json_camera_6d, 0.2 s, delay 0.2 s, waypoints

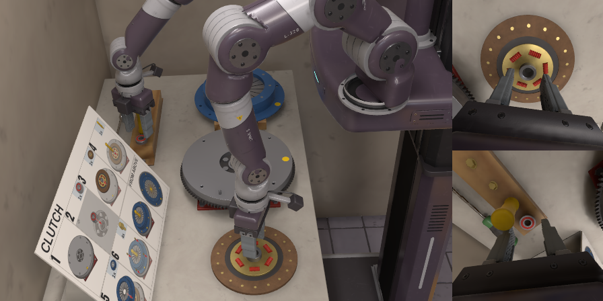R -225 -56 1522, 6 76 65, 86 29 -42, 48. L 59 197 1256, 5 76 65, -33 62 -71, 46. Base. Camera 1023, -6 -76 -65
{"right": {"position": [-0.225, -0.056, 1.522], "rotation": [0.505, -0.584, 0.636, 0.861, 0.288, -0.419], "gripper": 0.048}, "left": {"position": [0.059, 0.197, 1.256], "rotation": [0.942, 0.177, -0.286, -0.332, 0.624, -0.707], "gripper": 0.046}, "base": [0.000, 0.000, 0.000]}

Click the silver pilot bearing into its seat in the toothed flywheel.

{"right": {"position": [-0.224, -0.039, 1.537], "rotation": [0.507, -0.580, 0.637, 0.860, 0.290, -0.420], "gripper": 0.049}, "left": {"position": [0.059, 0.216, 1.273], "rotation": [0.939, 0.183, -0.291, -0.340, 0.622, -0.706], "gripper": 0.046}, "base": [0.000, 0.000, -0.001]}
